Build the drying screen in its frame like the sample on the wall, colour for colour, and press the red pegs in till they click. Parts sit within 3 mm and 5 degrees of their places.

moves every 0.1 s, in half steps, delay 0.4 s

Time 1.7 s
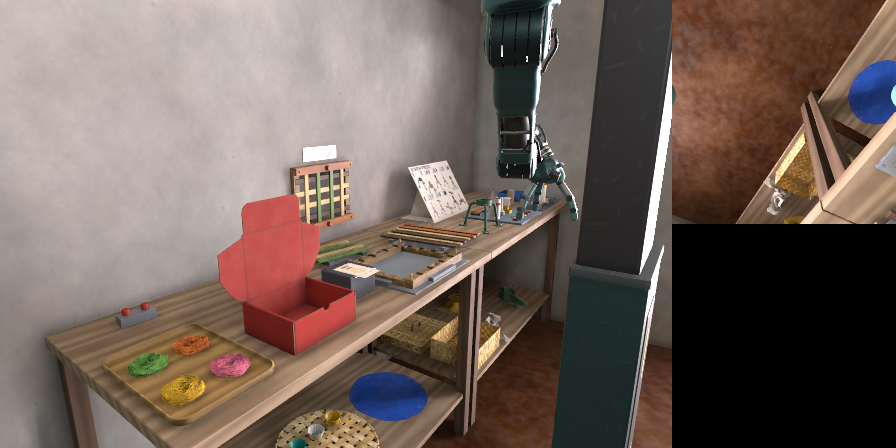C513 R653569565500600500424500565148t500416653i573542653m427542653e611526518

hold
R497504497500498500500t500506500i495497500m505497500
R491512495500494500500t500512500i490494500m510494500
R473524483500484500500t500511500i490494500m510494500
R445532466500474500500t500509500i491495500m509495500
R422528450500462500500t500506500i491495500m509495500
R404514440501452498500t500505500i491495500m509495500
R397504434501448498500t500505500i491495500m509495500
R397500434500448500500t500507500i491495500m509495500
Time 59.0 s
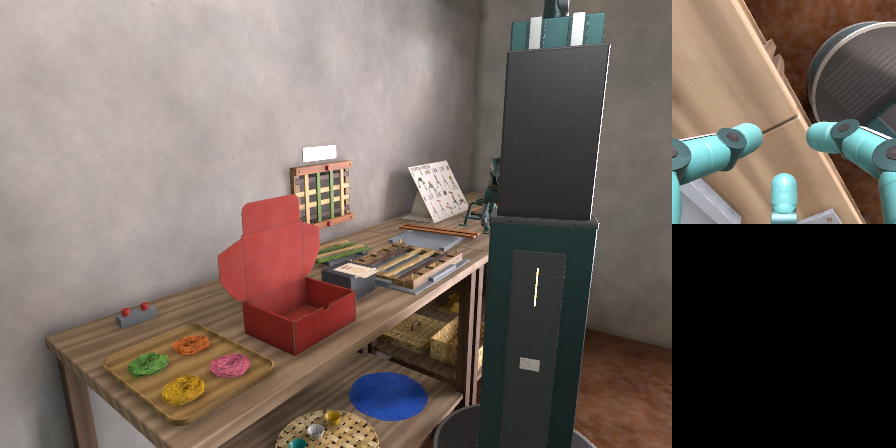C513 R650599646499600500481499402035t500475653i523513653m477513653e646571569

R622500509500540497500
R621500503501540498500
R614500500501536498500
R601500497500532497500
R578500496500526497500
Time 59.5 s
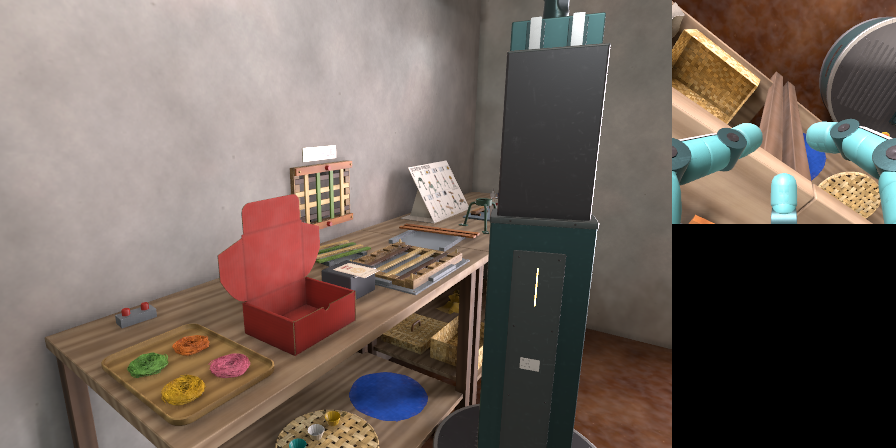C513 R685599651499600500444499417035t500475653i523513653m477513653e655569580

R547500497501516498500
R521500499
R506500499
R500500500498500499500
hold
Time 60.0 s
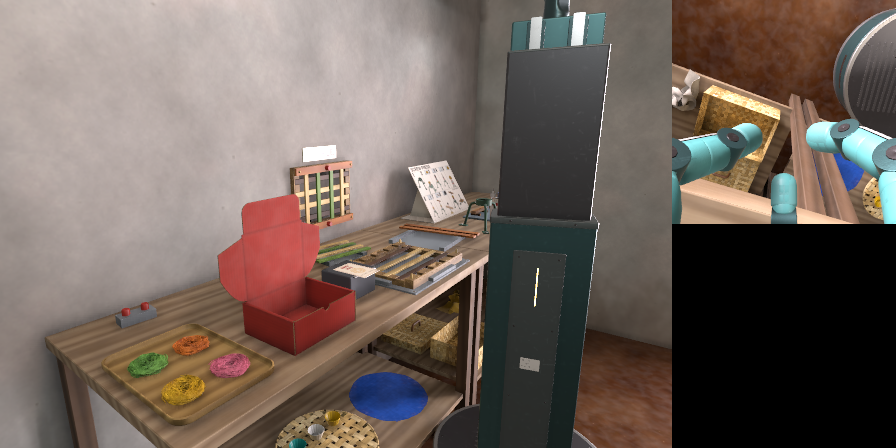C513 R708599650499600500424500435035t500475653i523513653m477513653e662566586

hold
B500500501
B500500506
B500500513
B500500520
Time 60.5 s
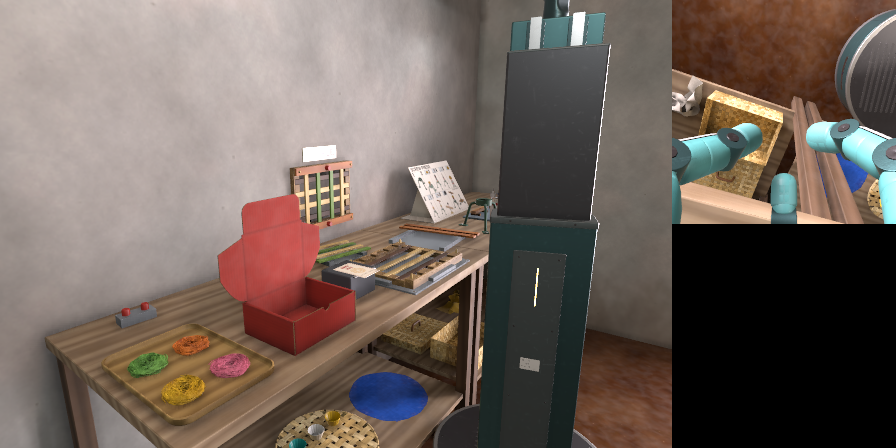C513 R709599650500600500424500436035t500475653i523513653m477513653e664566587

B500500527
B500500534
R497500500 B500500540
B500500546
B500500552
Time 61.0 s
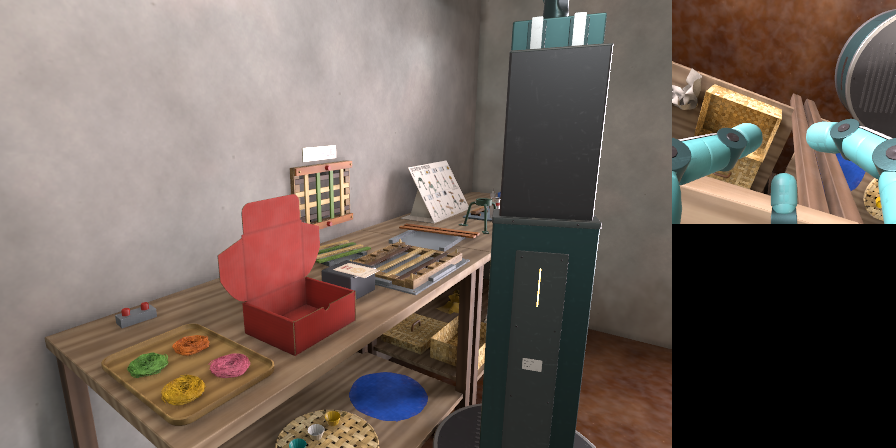C513 R705599653500600500426500432035t500475653i523513653m477513653e662566588

B500500557
B500500562
B500500567
B500500571
B500500575
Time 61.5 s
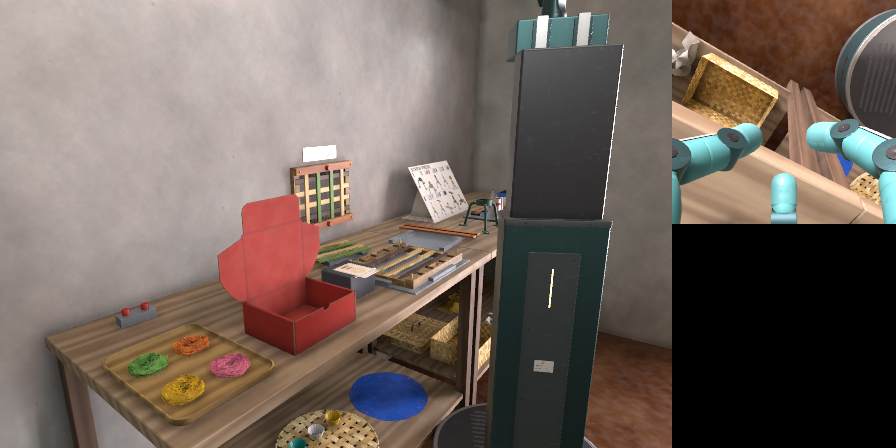C513 R682599664500600500441500420035t500475653i523513653m477513653e652566591

B500500578
B500500581
B500500583
R497498500 B500500585
B500500585
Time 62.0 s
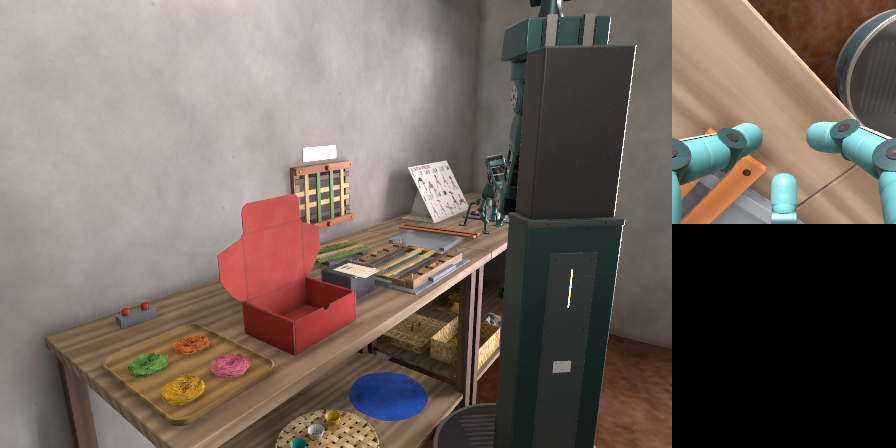C513 R648599671500600500464500407035t500475653i523513653m477513653e638566593

R500500500 B500500586
B500500586
B500500585
B500500584
B500500582
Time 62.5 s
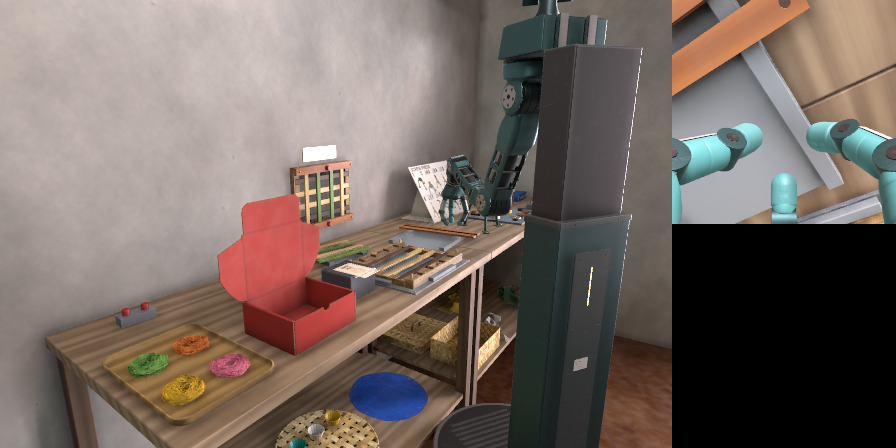C513 R611599668500600500492500400035t500475653i523513653m477513653e625566591

B500500579
B500500576
B500500572
B500500568
B500500563
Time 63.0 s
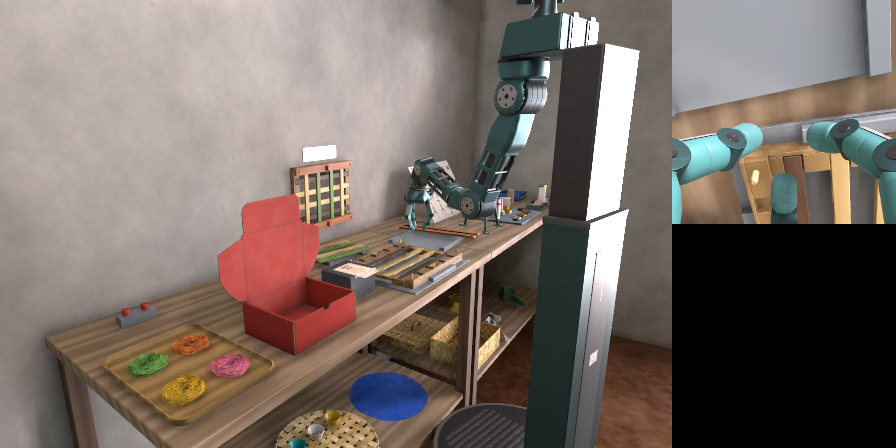C513 R570599651500600500526500403035t500475653i523513653m477513653e608566583

B500500558
B500500553
R502500501 B500500547
B500500541
B500500534
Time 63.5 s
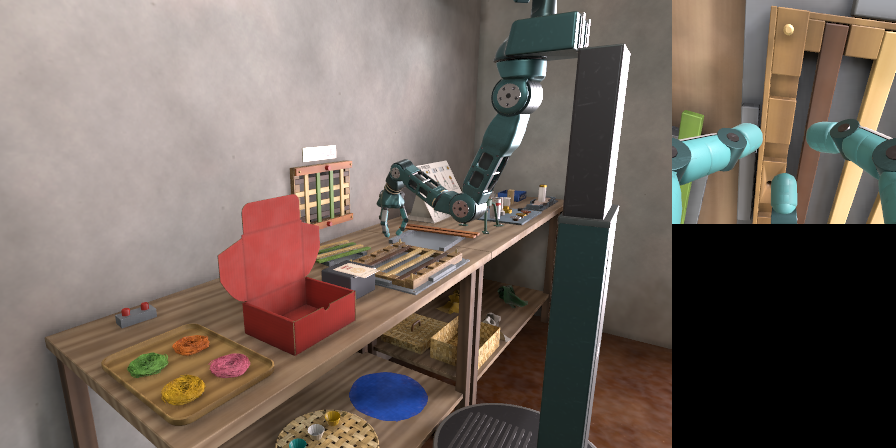C513 R545599631500600500549500413035t500475653i523513653m477513653e599566574

B500500528
B500500521
R502500501 B500500514
B500500507
hold
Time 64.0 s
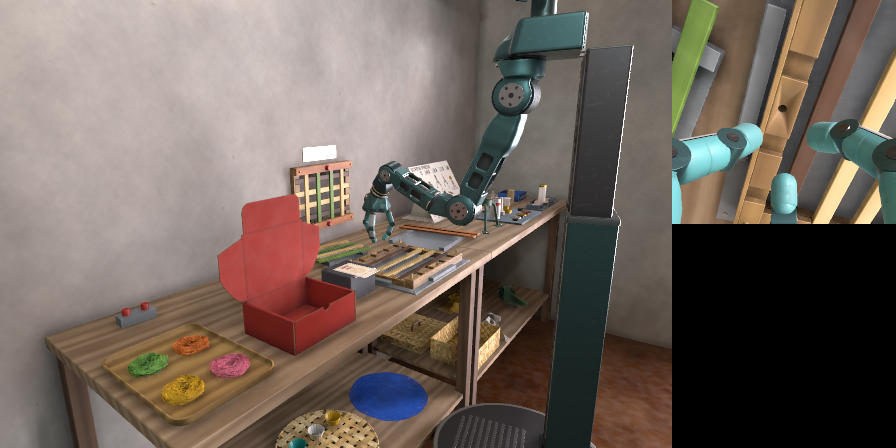C513 R533599616500600500561500421035t500475653i523513653m477513653e594566568

hold
hold
R496500502
R488500508
R470500522
R451500535
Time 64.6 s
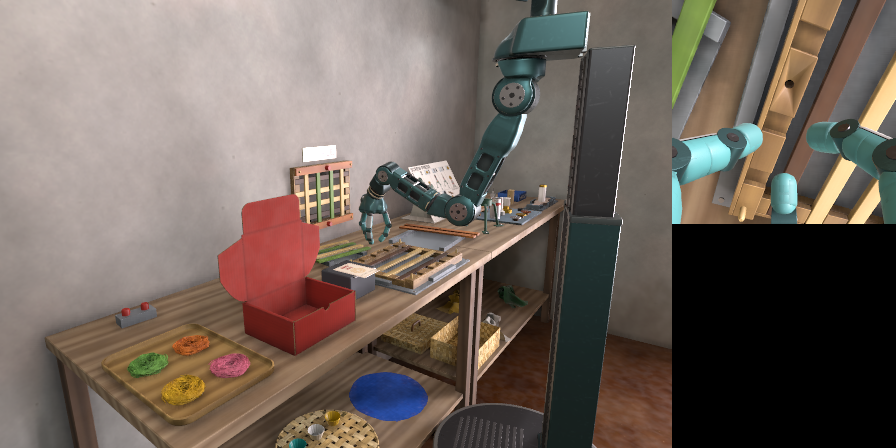C513 R531599613500600500563500423035t500475653i523513653m477513653e594566566

R431500550
R418500560500502500500
R415500563
R418504560
R434516547
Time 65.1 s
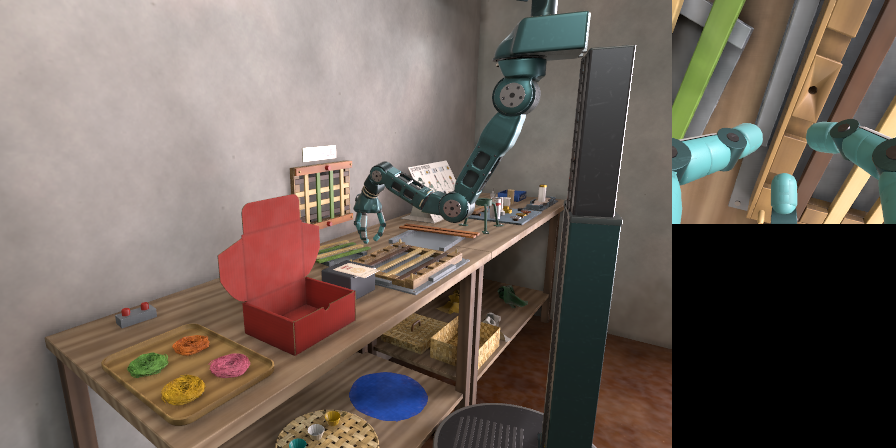C513 R525599617500600500563500422035t500475653i523513653m477513653e588563570

R452528533
R473528517
R489518507
R497510500
hold
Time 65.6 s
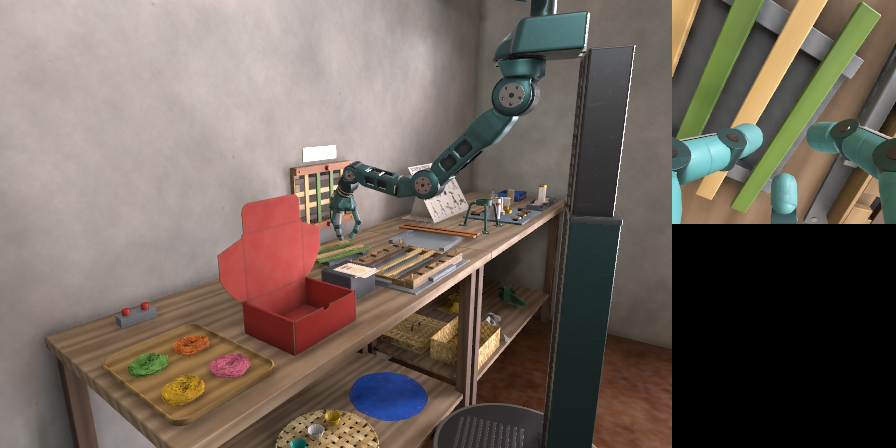C513 R504601633501600499562499422035t500474653i523513653m477513653e569546583

hold
R498510499
R498522499
R498528499
R500532500
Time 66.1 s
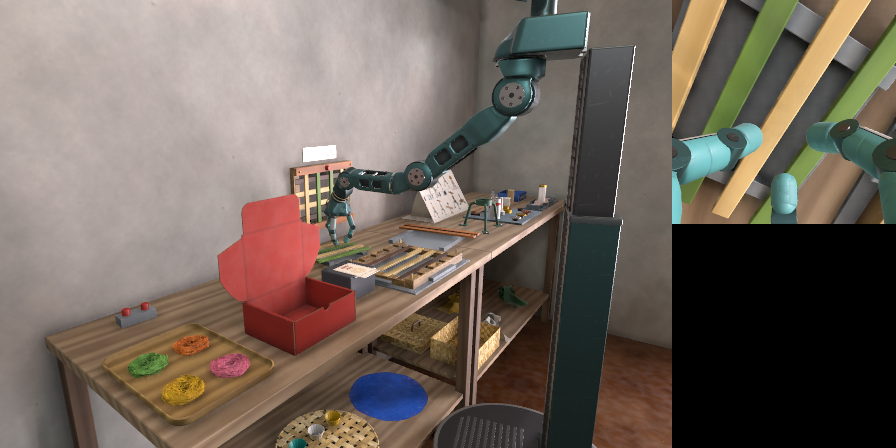C513 R500605635500600500562500422035t500475653i523513653m477513653e566542585

R500530500502500501500
R500526500
R500520500
R500514500
hold
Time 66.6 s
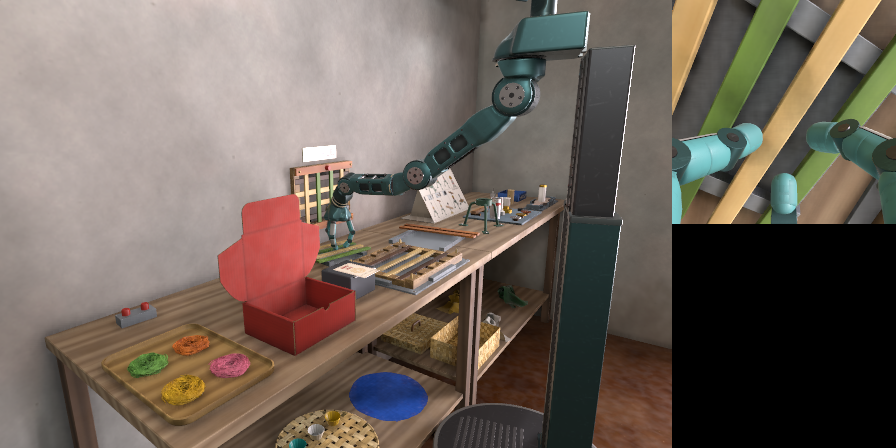C513 R500611635500600500563500422035t500475653i523513653m477513653e565541585

hold
hold
Rt500506500i494497500m506497500
Rt500511500i490494500m510494500
Rt500504499i494497498m506497498
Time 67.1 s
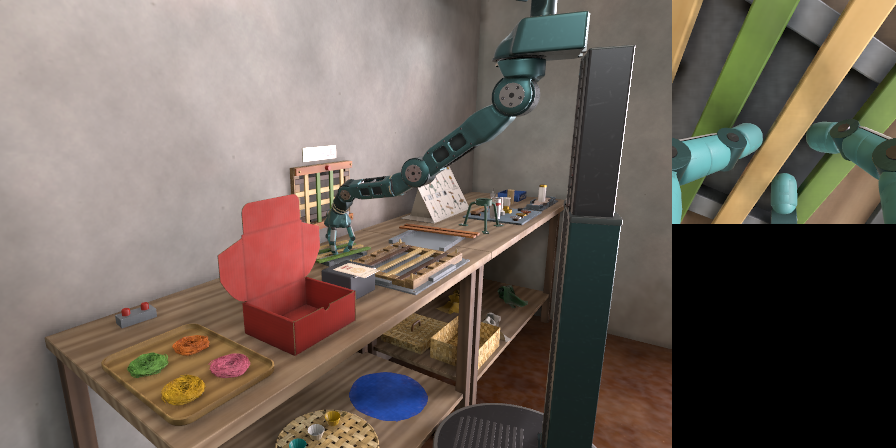C513 R500616635500600500563500422035t500475653i523513653m477513653e564539586

Rt500506496i492495495m508495495
R500502500t500509494i490494493m510494493
Rt500509496
hold
hold
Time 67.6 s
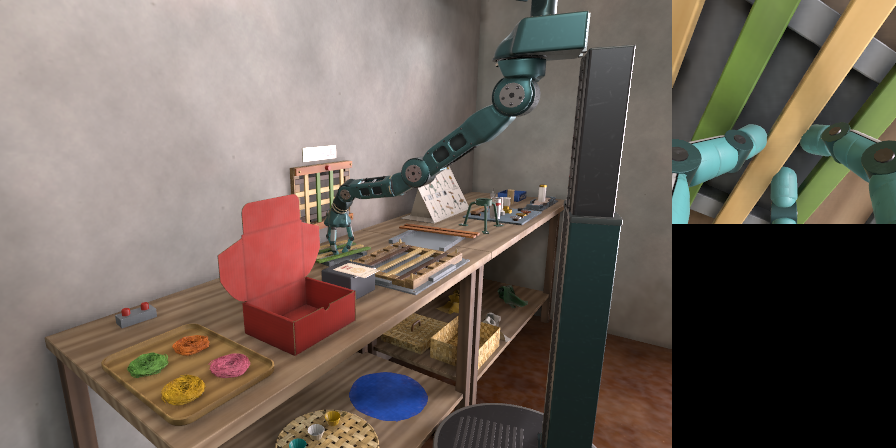C513 R500615635500600500562501422026t500477654i518510653m482510653e564539586

R500496500
R500492500
R500484500
R500474500
R500474500
